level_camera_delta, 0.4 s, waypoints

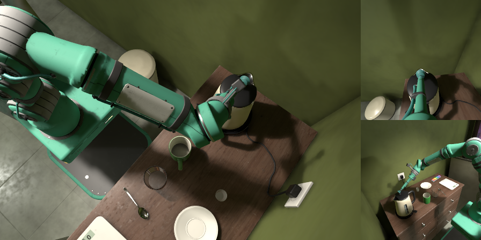R 202 704 374, 50 56 66, 80 -1 -60, 40. Camera 952, 0 95 33, 100 0 0

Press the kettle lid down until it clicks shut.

R497519500500500501500
